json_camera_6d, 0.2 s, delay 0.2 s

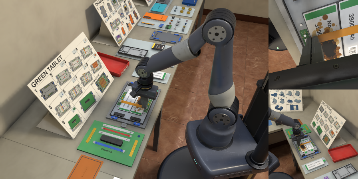R 48 74 1191, 1 73 68, -94 -23 26, 0. Camera 1673, 0 -73 -68
{"arm": {"position": [0.048, 0.074, 1.191], "rotation": [-0.342, 0.640, -0.688, -0.940, -0.227, 0.256], "gripper": 0.000}}

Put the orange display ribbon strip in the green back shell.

{"arm": {"position": [0.048, 0.063, 1.180], "rotation": [-0.342, 0.640, -0.688, -0.940, -0.229, 0.254], "gripper": 0.000}}
